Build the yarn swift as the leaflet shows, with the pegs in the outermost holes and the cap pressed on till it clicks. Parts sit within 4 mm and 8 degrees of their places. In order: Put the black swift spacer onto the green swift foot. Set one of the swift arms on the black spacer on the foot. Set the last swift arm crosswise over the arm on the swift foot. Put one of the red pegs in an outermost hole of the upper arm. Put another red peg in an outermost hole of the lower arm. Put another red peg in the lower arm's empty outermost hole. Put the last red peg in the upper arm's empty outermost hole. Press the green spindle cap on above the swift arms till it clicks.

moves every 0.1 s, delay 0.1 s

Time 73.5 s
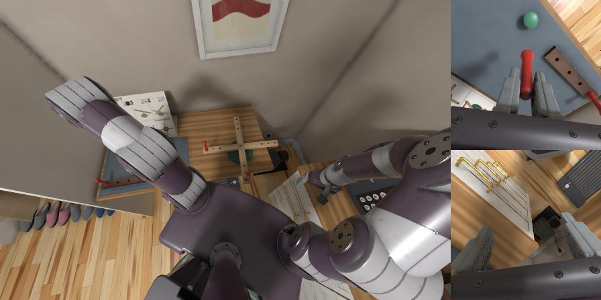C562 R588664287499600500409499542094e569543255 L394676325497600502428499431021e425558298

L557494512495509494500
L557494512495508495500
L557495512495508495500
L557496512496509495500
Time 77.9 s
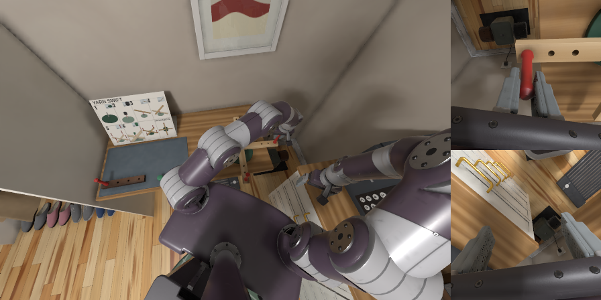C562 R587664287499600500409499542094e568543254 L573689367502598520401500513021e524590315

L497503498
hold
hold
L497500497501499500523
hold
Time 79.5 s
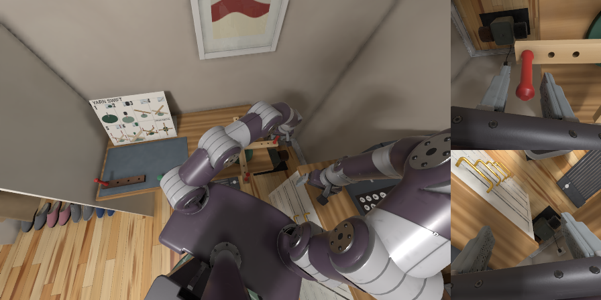C562 R587664287499600500409499542094e568543254 L572690367502598520401500512044e524591315

L497499498
hold
L497498498
L497491498
L496482497
L493470496
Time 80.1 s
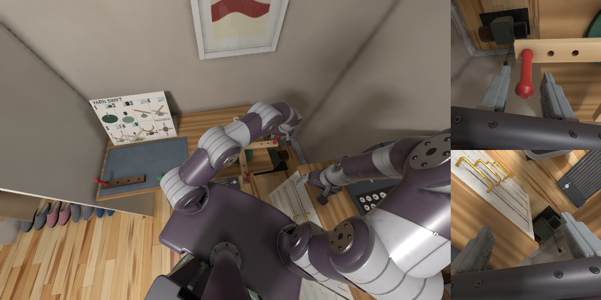C562 R587664287499600500409499542094e568543254 L572689367502598520401500512044e523590315

L487462494
L474461491
L461465487498500501500
L452472486497500501500
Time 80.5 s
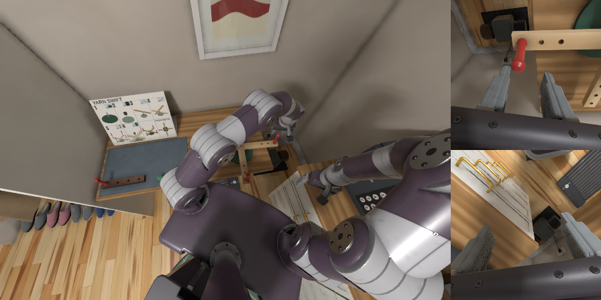C562 R587664287498600500409498542094e568543254 L567674365503598521401500512044e518576312

L447480485497499501503
L444485485496497501500
L443488485496495502500
L443491485496493502500
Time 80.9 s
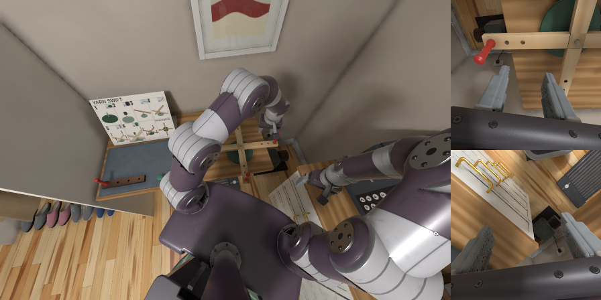C562 R588664287498600500409498542094e568543255 L547664359503599517401501511047e504560307

L442493485495490501500
L442495485495489501500
L442496485495489501500
L441497485494488501500
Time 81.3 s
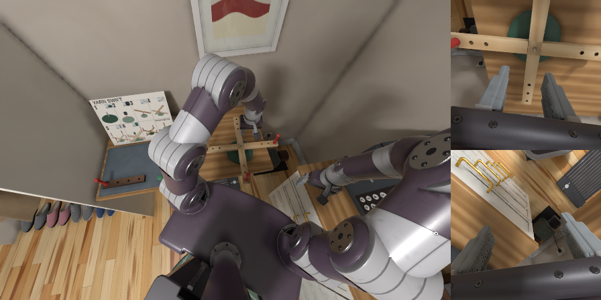C562 R588664287498600500409498542094e568543255 L523661354501599511400501498047e491551304

L442497486495488501500
L441498486495488500500
L442499486495487500500
L442500487496487500500
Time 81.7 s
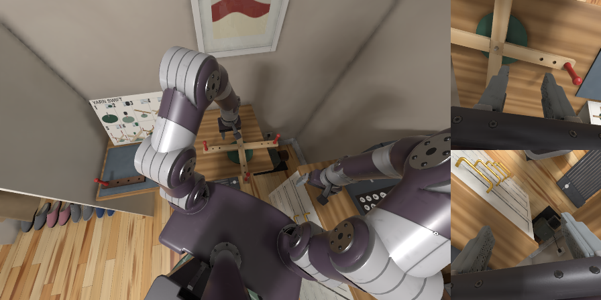C562 R588664287498600500409498542094e568543255 L499659348500600504402501481047e479546300

L441500487497487500500
L441501487497487501500
L441501486497486501500
L441502486498486501500
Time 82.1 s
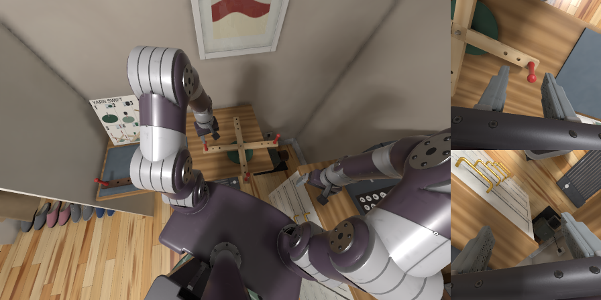C562 R588664287498600500409498542094e568543255 L476659344502600499407501462047e468544298

L440502486499486501500
L440503487500486501500
L440503487500486502500
L439504486501486503500
